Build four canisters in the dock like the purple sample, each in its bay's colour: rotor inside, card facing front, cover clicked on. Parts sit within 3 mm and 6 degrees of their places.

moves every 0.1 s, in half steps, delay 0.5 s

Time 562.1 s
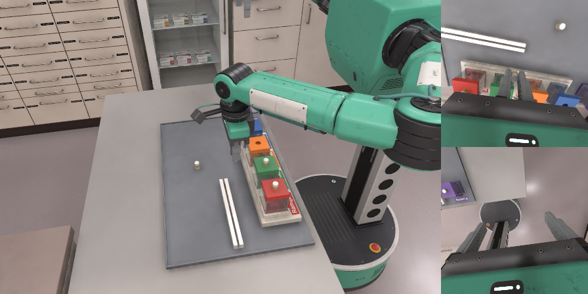C541 R516606550501600500481500598110e542571636 L507650411499600499483501598013e578586352

L506500505
hold
hold
hold
L501500499
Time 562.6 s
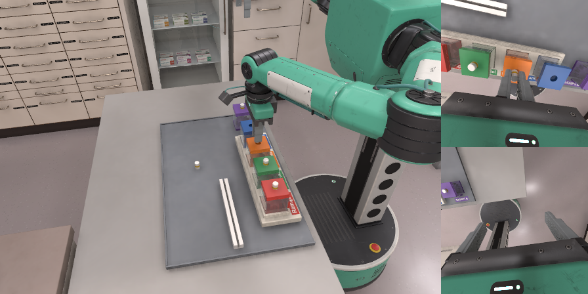C541 R516606550501600500481500598110e542571636 L520650427499600499483501598013e576585354

L501504499
L501506499
L501508501
L501508501
L503510500
L503510500
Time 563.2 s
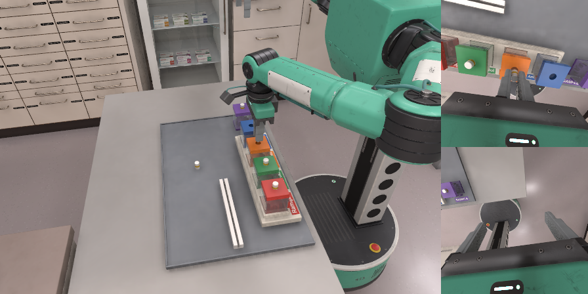C541 R516606550501600500481500598110e542571636 L521651428500600500483500598013e575585354

L503510500
L503508500
hold
hold
L501500499
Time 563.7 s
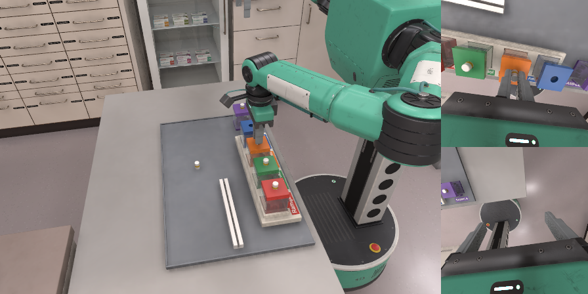C541 R516606550501600500481500598110e542571636 L521653428500600500483500598013e575586354

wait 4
L501500501500500500511
hold
hold
hold
L503486500
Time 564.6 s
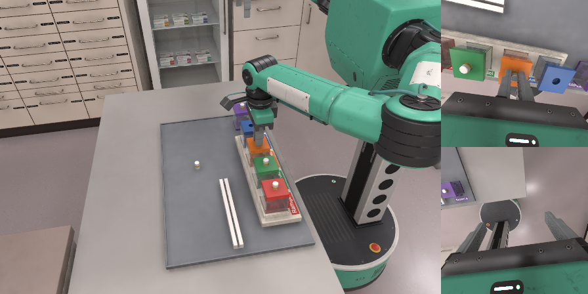C541 R516606550501600500481500598110e542571636 L521655428500600500483500598013e575587354

L503464500
L499458499e501480501
L493472499e497484503
L472496501500500500503e481492515
L442518500
L417536501500500500503
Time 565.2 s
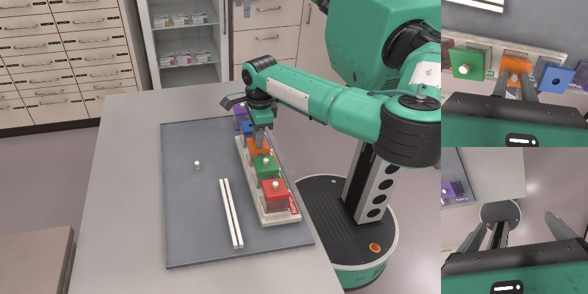C541 R516606550501600500481500598110e542571636 L521654428500600500483500598024e575587354

L405548501
L402554501
L400556501
L402554501e441526551
L402552501
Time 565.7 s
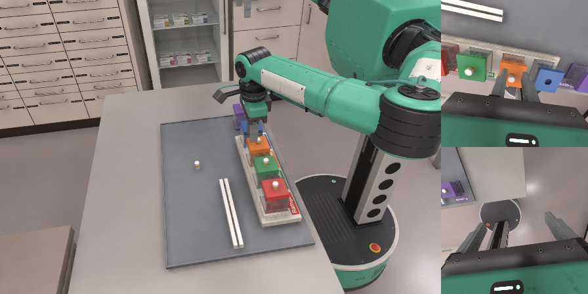C541 R517606550501600500481500598110e542572636 L517650428500600500483500598027e572584356

L419540501500500503503
L446524502
L473508499
hold
L501500499499500501500
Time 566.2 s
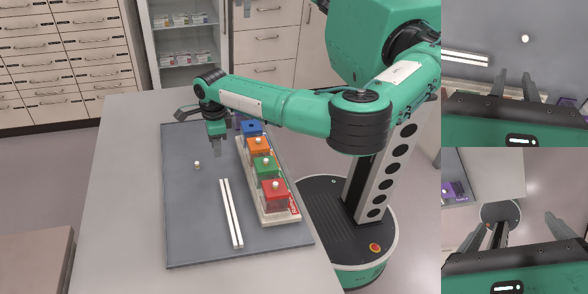C541 R516606550501600500481500598110e542571636 L492663428501600500483500598030e557591367

hold
hold
hold
hold
hold
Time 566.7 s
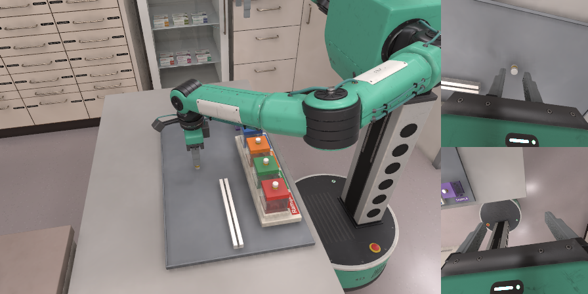C541 R516606550501600500481500598110e542571636 L476670428500600500483500598033e550595374

hold
hold
L503498497
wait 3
L503506500
L503514500
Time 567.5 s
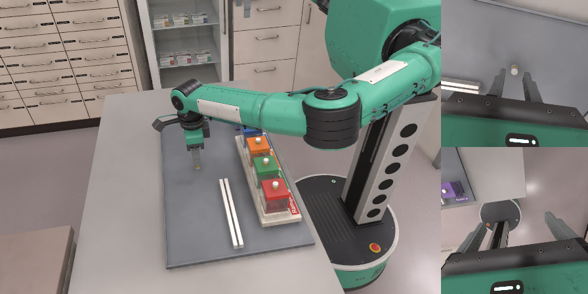C541 R516606550501600500481500598110e542571636 L476670428500600499483501598033e549595375

L503522500
L501522501
L501518501
L503512500
hold
hold
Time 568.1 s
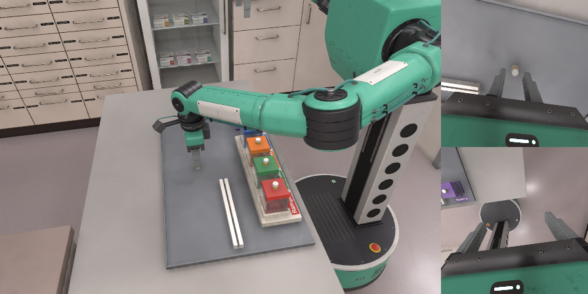C541 R516606550501600500481500598110e542571636 L476672428500600499483501598033e549596375

L503498500500500500476
hold
hold
L501498499
L501494499
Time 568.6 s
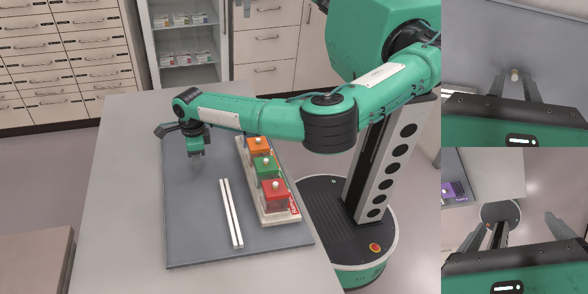C541 R516606550501600500481500598110e542571636 L476676428500600499483501598033e549598375

L503472500501500501495
L503446500
L503414500500500500500
L510394504
L534400516e513450493
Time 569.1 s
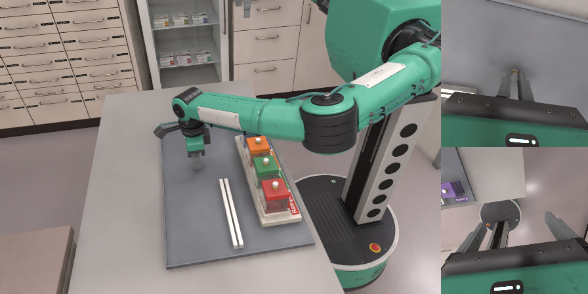C541 R516606550501600500481500598110e542571636 L476676428500600499483501598013e549598375

L562424528e519456485
L586456537e524468481
L597484543
L602498547
L600500548
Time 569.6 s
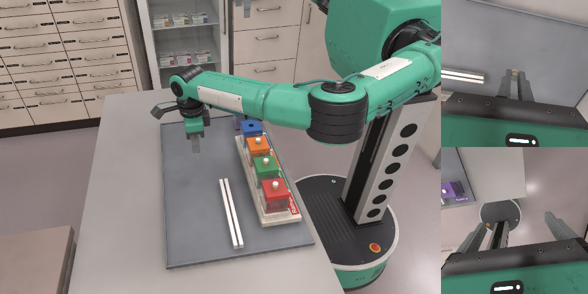C541 R516606550501600500481500598110e542571636 L478658429499600500483500598013e551591374

L600500548
L596500544e507492496
L573500533
L547502520
L521502509
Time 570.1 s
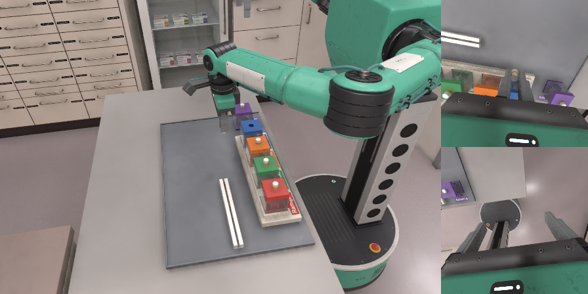C541 R516606550501600500481500598110e542571636 L500650440499600499483500598013e557584368

hold
hold
L503498500
hold
hold
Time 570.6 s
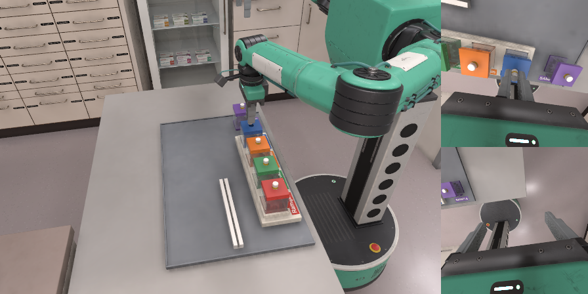C541 R516606550501600500481500598110e542571636 L518650448499600500483500599013e559582367

L503502500
L503504500
L503508500
L503508500
L501510499
L501510499
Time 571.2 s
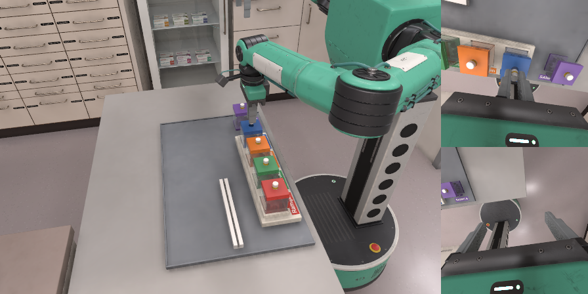C541 R516606550501600500481500598110e542571636 L518650449500600500483500598013e559582367

L501512499
L503510500
L503506500
L503502500
hold
